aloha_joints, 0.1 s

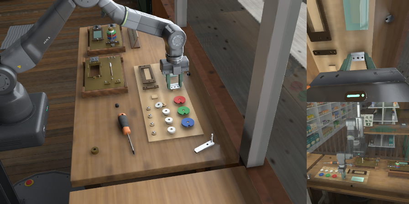R joints -9 61 55 0 64 -83, 716 40 21, 0 0 -100, 100 4 0, 39. Torso joints 503. Base. Camera 480 -1080 815, 10 79 -61, 99 -16 -4
[-0.161, 1.063, 0.967, 0.000, 1.110, -1.449, 0.36, 0.503, 0.000, 0.000, 0.000]

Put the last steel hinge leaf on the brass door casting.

[-0.160, 1.059, 0.966, 0.000, 1.114, -1.449, 0.30, 0.503, 0.000, 0.000, 0.000]
